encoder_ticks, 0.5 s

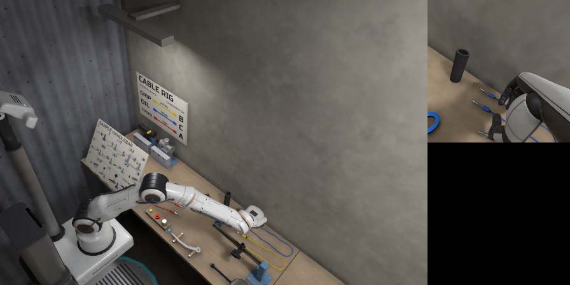R joints 48 47 77 39 52 -99, 643 -437 34, 8 9 -99, 100 5 8, 12, tips 25 43 155, 25 90 156, 9 62 106, -14 57 94, -30 55 85. Torso joints 528. Base. Camera -222 -851 1439, 58 46 -68, 67 -74 8
2599,2578,2919,2496,2638,925,12,25,43,155,25,90,156,9,62,106,-14,57,94,-30,55,85,528,0,0,2048

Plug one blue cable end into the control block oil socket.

2587,2573,2931,2490,2623,942,12,25,43,155,24,90,156,9,62,106,-14,57,94,-30,55,85,528,0,0,2048
